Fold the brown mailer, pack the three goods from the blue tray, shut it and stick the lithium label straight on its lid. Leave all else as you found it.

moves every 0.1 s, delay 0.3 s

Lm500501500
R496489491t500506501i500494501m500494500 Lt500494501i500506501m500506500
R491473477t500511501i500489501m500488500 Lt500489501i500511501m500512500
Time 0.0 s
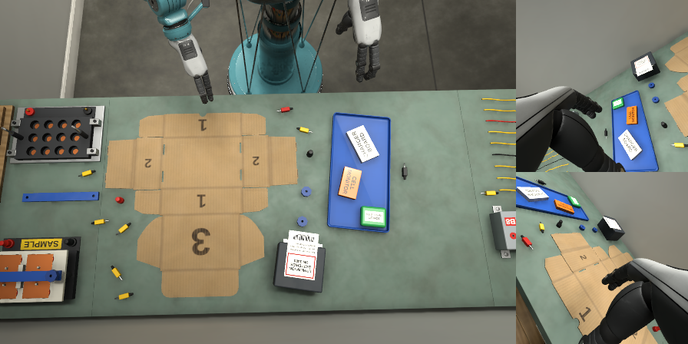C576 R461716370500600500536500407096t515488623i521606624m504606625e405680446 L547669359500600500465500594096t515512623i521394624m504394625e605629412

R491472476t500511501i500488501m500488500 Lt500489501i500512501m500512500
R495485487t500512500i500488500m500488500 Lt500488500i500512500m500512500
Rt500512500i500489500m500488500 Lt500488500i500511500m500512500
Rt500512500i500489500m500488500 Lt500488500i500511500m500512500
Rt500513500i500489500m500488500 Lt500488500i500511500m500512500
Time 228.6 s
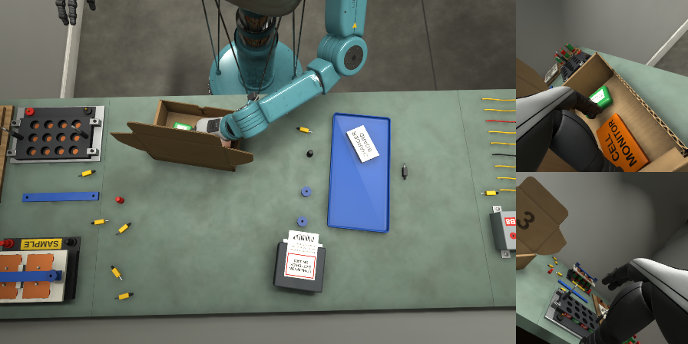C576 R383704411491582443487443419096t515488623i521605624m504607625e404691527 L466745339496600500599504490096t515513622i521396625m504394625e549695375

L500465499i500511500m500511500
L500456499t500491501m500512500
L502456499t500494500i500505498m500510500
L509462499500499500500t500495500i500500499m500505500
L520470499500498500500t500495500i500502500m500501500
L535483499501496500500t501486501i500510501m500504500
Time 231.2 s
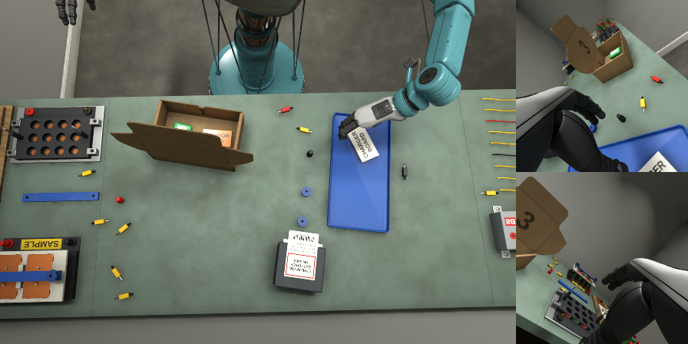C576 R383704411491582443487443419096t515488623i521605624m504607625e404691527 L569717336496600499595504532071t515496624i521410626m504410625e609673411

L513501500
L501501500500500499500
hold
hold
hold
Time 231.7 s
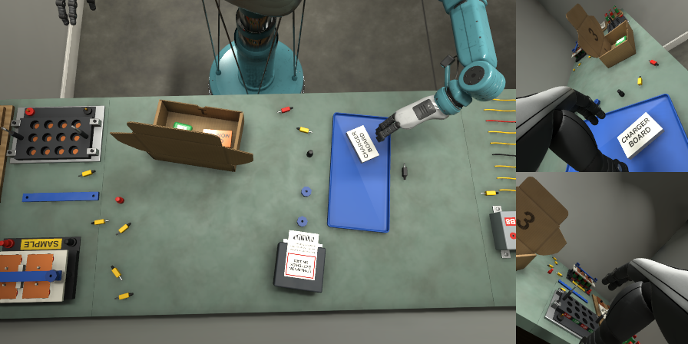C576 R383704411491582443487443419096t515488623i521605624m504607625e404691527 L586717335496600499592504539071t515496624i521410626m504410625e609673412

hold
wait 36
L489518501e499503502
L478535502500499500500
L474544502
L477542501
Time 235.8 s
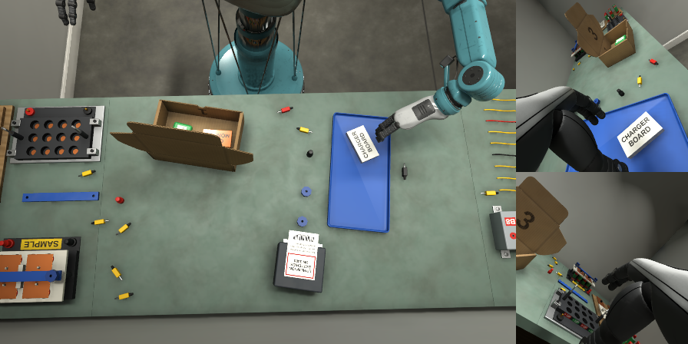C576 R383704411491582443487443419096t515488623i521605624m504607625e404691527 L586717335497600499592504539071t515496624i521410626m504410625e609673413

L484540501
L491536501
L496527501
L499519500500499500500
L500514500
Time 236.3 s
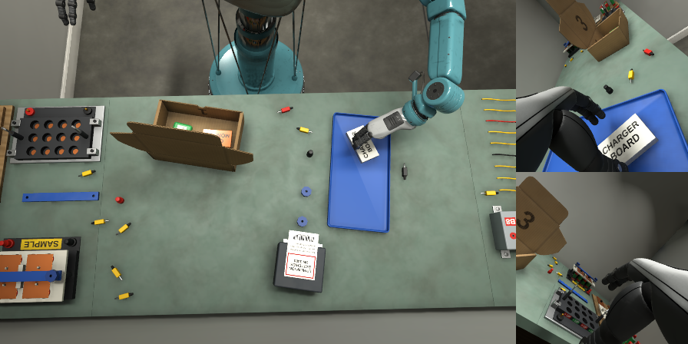C576 R383704411491582443487443419096t515488623i521605624m504607625e404691527 L575737336497600499592503540071t515496624i521410626m504410625e606680413

L501511500
L500506500
L500502500
hold
hold
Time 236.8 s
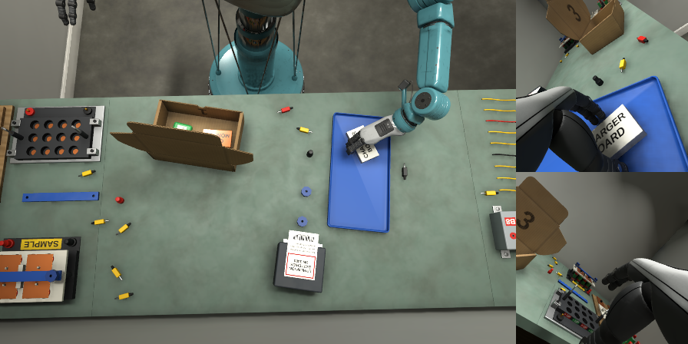C576 R383704411491582443487443419096t515488623i521605624m504607625e404691527 L574748336497600499591504540071t515496624i521410626m504410625e602684412

hold
hold
hold
hold
hold
hold
Lt501500500
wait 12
Lt501497500i500503500m500503500
Lt500495500i500504500m500505500
Li500504500
Lt500494500i500504500m500505500
Lt500495500i500504500m500505500
Lt500495500i500505500m500505500
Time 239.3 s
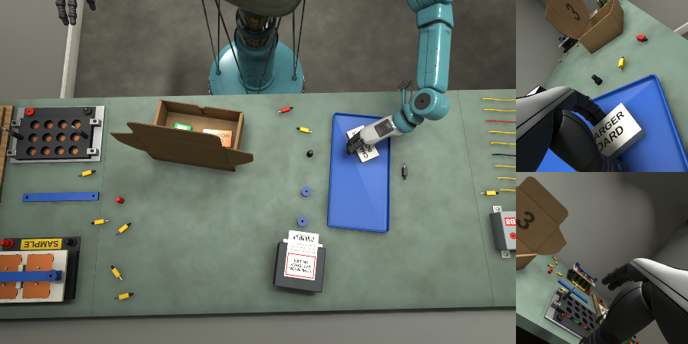C576 R383704411491582443487443419096t515488623i521605624m504607625e404691527 L574748336497600499591503540066t515495624i521413626m504413625e602684412

Lt500495500i500505500m500505500
Lt500495500i500505500m500505500
Lt500495500i500505500m500505500
Lt500499500i500505500m500502500
Lt500498500i500501500
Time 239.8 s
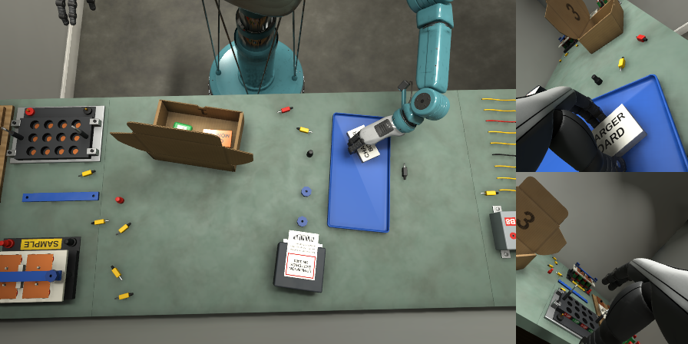C576 R383704411491582443487443419096t515488623i521605624m504607625e404691527 L574748336497600499591503540054t515490624i521420626m504420626e602684412

Lt500493500i500503499m500502499
Lt501488499i500505499m500503499
Lt501486499i500507499m500504499
Lt501486499i500507499m500505499
Li500508499
L500499500
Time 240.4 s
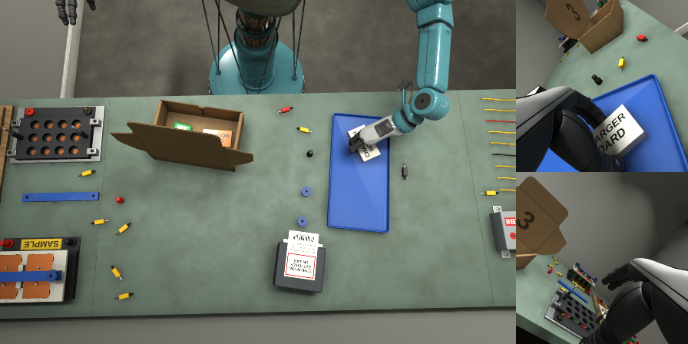C576 R383704411491582443487443419096t515488623i521605624m504607625e404691527 L574748336497600499591503540050t515488624i521423625m504422625e602684412

L500494500
L500487500
L500475500
L500468500
L500477499
hold
L500500500
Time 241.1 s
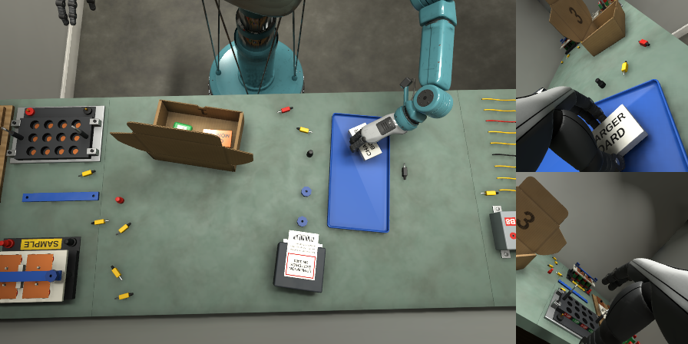C576 R383704411491582443487443419096t515488623i521605624m504607625e404691527 L574740336497600499591504540050t515488624i521423625m504423625e605681413

hold
hold
hold
hold
hold
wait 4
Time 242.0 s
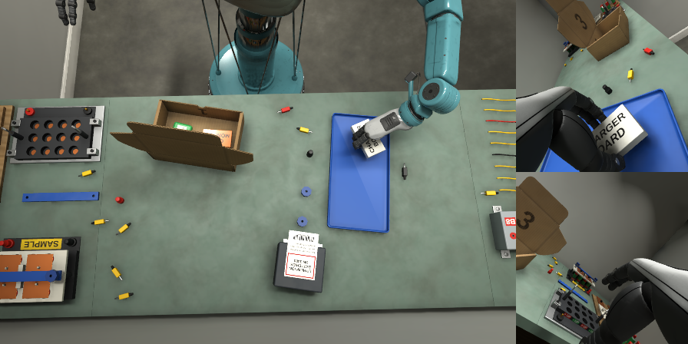C576 R383704411491582443487443419096t515488623i521605624m504607625e404691527 L574737336497600499591504540050t515488624i521423625m504423625e605680413

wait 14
L500477500
L497457500e510483501
L487455500500502500500e509483498
L475467501500503500500e505488493
L464480501500505500500t499487498
L456490501500507500500
L450497501500508501500
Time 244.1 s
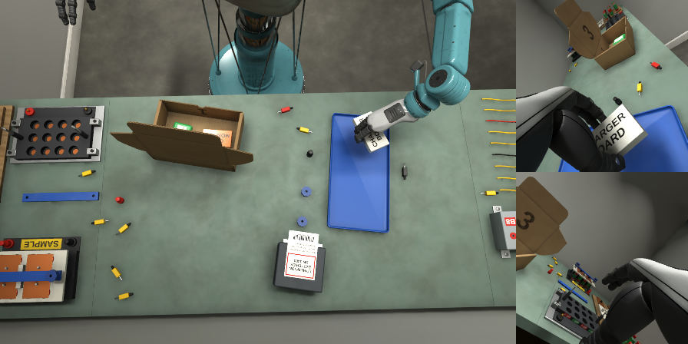C576 R383704411491582443487443419096t515488623i521605624m504607625e404691527 L571722336497600499592504539050t515488624i521423625m504423625e608675413

L446500501500508501500
L444501501500508500500
L443501501500508500500
L444501501500508501500t501487499
L444501501500508501500
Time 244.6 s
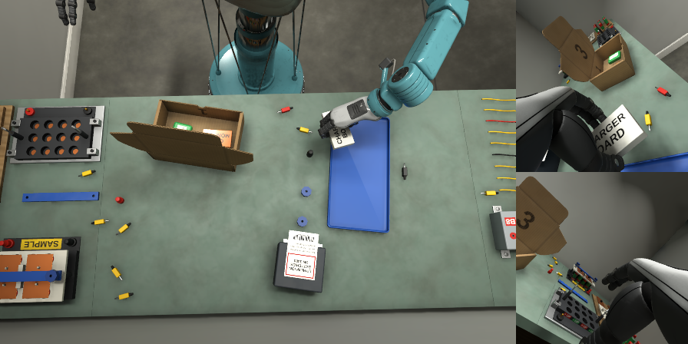C576 R383704411491582443487443419096t515488623i521605624m504607625e404691527 L546718337497600499596503527049t514488624i521423625m504423625e608672404

L444501501500507501500
L443501501500507501500
L443501501500508501500
L443501501499508501500
L443501501499508501500
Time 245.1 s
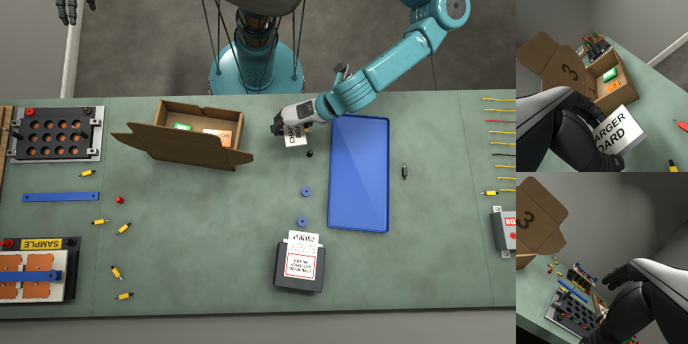C576 R383704411491582444487443419096t515488623i521605624m504607625e404691527 L515719338497600500599503513049t514488624i521423625m504423625e594675384

L444501502500508500500
L444501501500508500500t502487499
L445502501500508501500
L451506502500507501500
L460512502499506500500
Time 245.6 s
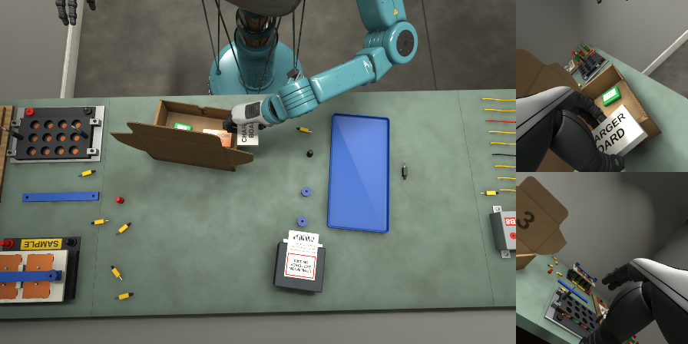C576 R383704411491582444487443419096t515488623i521605624m504607625e404691527 L488720338497600500600503500049t514488624i521423625m504423625e575685375

L475523501
L488532501
L497537501500500501500
L499535501
L500527500
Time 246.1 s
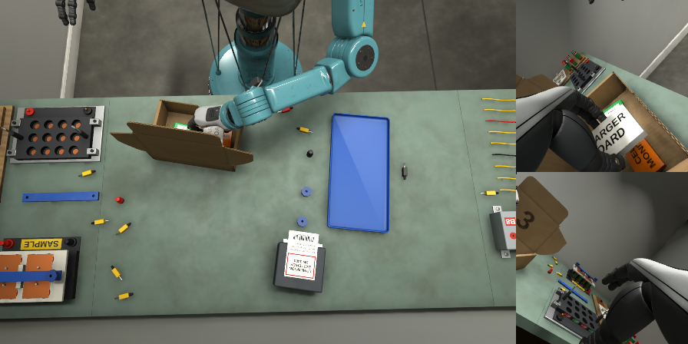C576 R383704411491582443487443419096t515488623i521605624m504607625e404691527 L468729339497600500599503490049t515488624i521423625m504423625e553690371

L500517500
L501512500
L500510500
L500506500
hold
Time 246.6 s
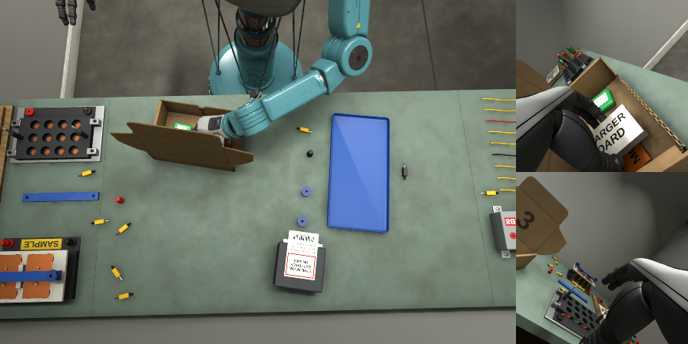C576 R383704411491582443487443419096t515488623i521605624m504607625e404691527 L468741339496600500599504490049t515488624i521423625m504423625e551693374

hold
hold
L500500500
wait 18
Lt501488499i499507499m501504499
Lt500495500i500503500m500502500
Lt500501500i500499500m500499500
Lt500501500
Lt500501500i500498500m500498500
Lt500502500i500498500m500498500
Lt500504500i500496500m500496500
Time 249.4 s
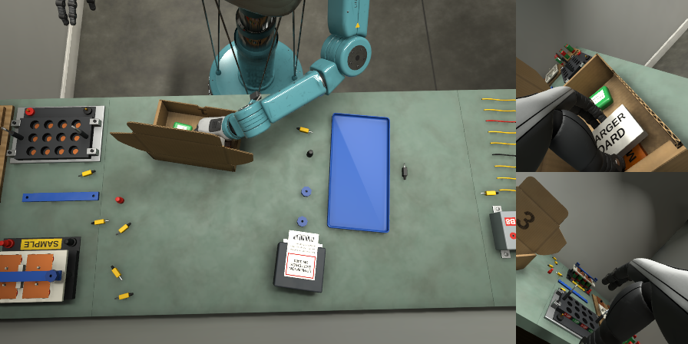C576 R383704411491582443487443419096t515488623i521605624m504607625e404691527 L468743339496600500599504490052t515489624i521422625m504422625e551694374

Lt500505500i500493500m500493500
Lt500502500
hold
hold
L500496500
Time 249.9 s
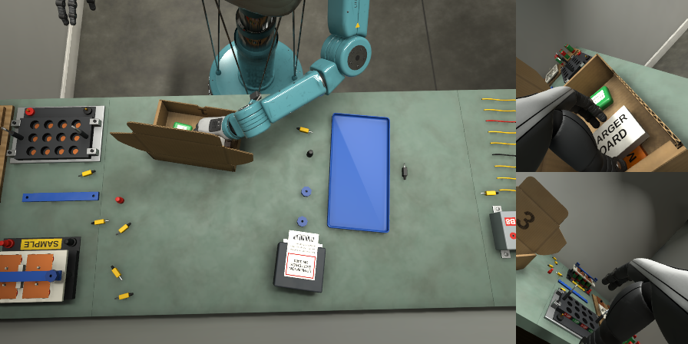C576 R383704411491582443487443419096t515488623i521605624m504607625e404691527 L468743339496600500599504490064t515494624i521415625m504415625e551694374

L500491500
L500491500
L500495500
hold
hold
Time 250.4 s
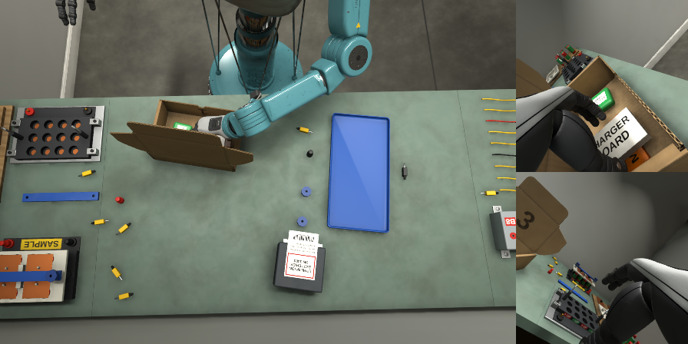C576 R383704411491582443487443419096t515488623i521605624m504607625e404691527 L468741339496600500599504490065t515493624i521414625m504414625e551694374

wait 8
R505489488502501493500t500509501i500492501m500496500 L500482500t500495500i500504500m500504500
R510479476504501487500t500514501i500487501m500490500 L500464500t500489500i500510500m500510500
R512473469505502484500t500516501i500485501m500487500 L502456498t500487500i500512500m500512500
R512475469506502483500t500513500i500488500m500487500 L504459499501499500500t500488500i500512500m500512500
R512474470506501483500t500513500i500488500m500488500 L507466499504495501500t500491500i500505500m500505500
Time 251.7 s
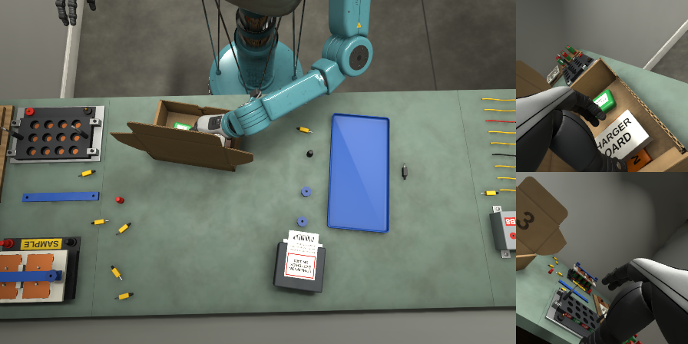C576 R384703409494583444485444418096t515489623i521603625m504606625e403692525 L468738339496600500599504490063t515493624i521414625m504414625e552693373

R512474470505501483500t500514500i500489500m500488500 L510476499507490503500t500498500i500505500m500505500
R512474470505502484500t500513500i500488500m500488500 L511483498509487505500t500498500
R512474470505502484500t500511500i500488500m500488500 L513486499509486505500t500497499i500504499m500503499
R512474470505501484500t500508500i500495500m500488500 L514486499509485505500t501486497i500510498m500505498
R512475470505501483500t500502500i500495500m500493500 L515487499510485505500t500498500i500501500m500501500
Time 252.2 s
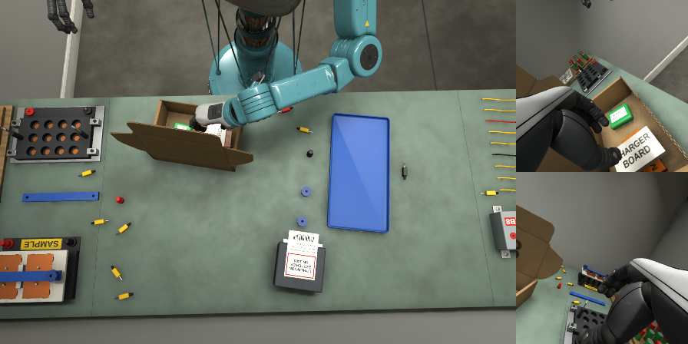C576 R392689392520586453467461414053t515514624i521580625m504584625e389697493 L471718339493600506600507500034t515478624i521429625m504429626e558688370

R513475470505502483500t500502500i500497500m500495500 L515487499510485506500t500492498i500505499m500503499
R513475470505502483500m500499500 L515488499510485505500t499506501i500495501m500498501
R512475470505502484500t501514497i500490498m500495499 L515488499510485505500
R511477472505501485500t500501500i500498500m500499500 L515488499510485505500
R507485482503501490500t501511497i500493498m500495499 L516488499509484505500t500503501e517503513
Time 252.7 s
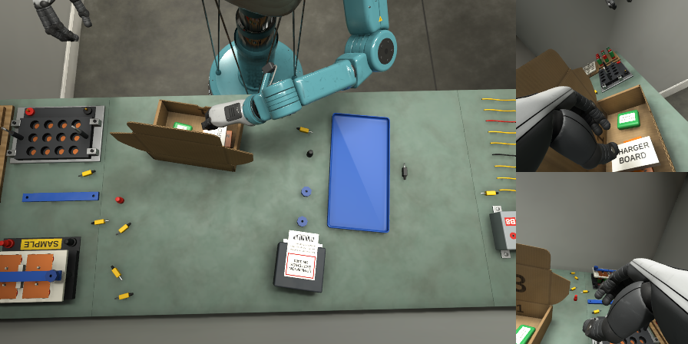C576 R398677379541582460456480412034t515522624i521571626m504572625e386693472 L477712339482597518596514525022t516471623i521435625m504432625e565689373

R503494493t499495502i500505501m500501501 L516487500509484505500
Rt500495501 L515487501509485505500
L515487500510485505500
Rt500497500 L515488499510485506500
L516488499510485506500
